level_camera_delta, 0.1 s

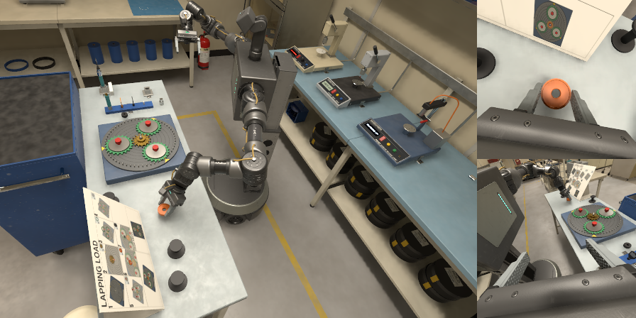R -177 764 1433, 17 48 -86, -97 -4 -22, 110. L -178 1047 593, -42 86 -28, -56 0 83, 55. Base. Camera 1093, 11 75 65, 99 -14 0

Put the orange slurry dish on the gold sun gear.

R500500500 L475484550500515500490 B500500500
